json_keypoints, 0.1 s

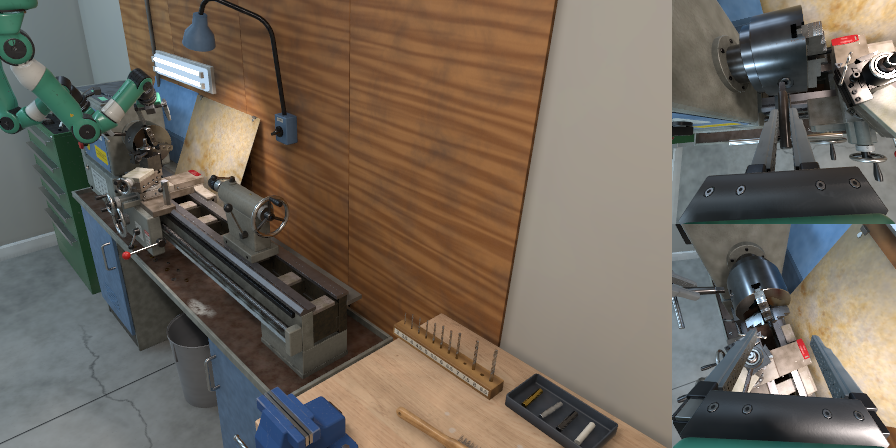R 425 -152 357, 41 54 -73, 86 -50 11, 80. L 314 33 290, 58 5 -81, -8 -99 -11, 15. Base. Camera -481 -2043 919, 62 64 -45, 71 -70 0
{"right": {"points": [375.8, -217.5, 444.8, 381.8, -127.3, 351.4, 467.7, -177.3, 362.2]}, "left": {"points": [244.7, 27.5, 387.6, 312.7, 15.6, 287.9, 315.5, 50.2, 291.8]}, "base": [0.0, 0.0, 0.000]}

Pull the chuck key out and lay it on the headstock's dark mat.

{"right": {"points": [375.8, -217.5, 444.8, 381.8, -127.3, 351.3, 467.8, -177.3, 362.1]}, "left": {"points": [248.5, 29.9, 430.9, 331.8, 31.0, 343.9, 331.5, 50.8, 346.2]}}
